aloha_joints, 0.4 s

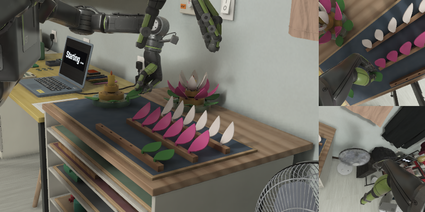R joints 80 79 -43 114 -98 93 -149, 422 -379 386, 0 -1 -100, 100 0 0, 96, tips 15 -12 123, 21 106 124, 4 106 125, -13 107 122, -28 104 102. L joints 54 61 -57 97 85 -98 65, 389 298 122, -63 -42 -65, -55 -36 76, 0, tips 15 -39 124, 24 -50 125, 6 -52 124, -10 -42 56, -22 -42 51. Torso joints 455. Base. Camera 334 -1085 493, 9 95 -29, 100 -8 4
[0.944, 1.061, -0.999, 1.692, 1.475, -1.702, 1.139, 0.00, 0.015, -0.039, 0.124, 0.024, -0.050, 0.125, 0.006, -0.052, 0.124, -0.010, -0.042, 0.056, -0.022, -0.042, 0.051, 1.390, 1.381, -0.756, 1.991, -1.705, 1.625, -2.599, 1.00, 0.015, -0.012, 0.123, 0.021, 0.106, 0.124, 0.004, 0.106, 0.125, -0.013, 0.107, 0.122, -0.028, 0.104, 0.102, 0.455, 0.000, 0.000, 0.000]

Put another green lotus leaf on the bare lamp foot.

[0.889, 1.248, -0.949, 1.541, 1.483, -1.637, 0.852, 0.00, 0.017, -0.055, 0.118, 0.021, -0.043, 0.122, 0.006, -0.046, 0.122, -0.011, -0.043, 0.056, -0.022, -0.042, 0.051, 1.390, 1.379, -0.756, 1.990, -1.707, 1.625, -2.599, 1.00, 0.015, -0.012, 0.123, 0.021, 0.106, 0.124, 0.004, 0.106, 0.125, -0.013, 0.107, 0.122, -0.028, 0.104, 0.102, 0.455, 0.000, 0.000, 0.000]
